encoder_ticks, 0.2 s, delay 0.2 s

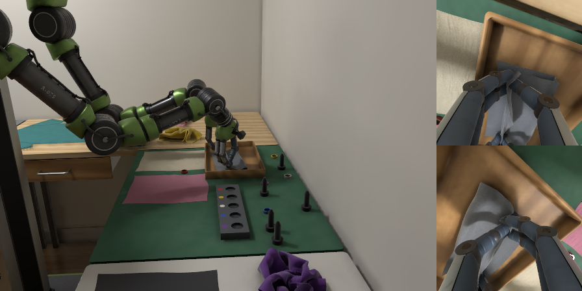R joints -22 33 73 14 -68 159, 667 44 32, 0 0 -100, -74 -67 0, 0, tips 0 -8 145, 12 3 147, -12 4 146. L joints -5 19 94 -11 -75 -164, 639 192 32, 0 0 -100, 98 20 0, 0, tips 0 5 146, 12 -2 147, -12 -3 147. Torso joints 554. Base. Camera 589 -1149 509, 4 94 -33, 100 -5 -2
1796,2421,2876,2205,1275,3856,0,0,-8,145,12,3,147,-12,4,146,1990,2267,3121,1923,1197,182,0,0,5,146,12,-2,147,-12,-3,147,554,0,0,2048

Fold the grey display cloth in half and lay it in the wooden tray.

1797,2420,2877,2204,1274,3855,6,0,-16,145,12,14,147,-12,16,147,1991,2266,3121,1922,1198,182,0,0,13,145,12,-12,146,-12,-12,146,554,0,0,2048
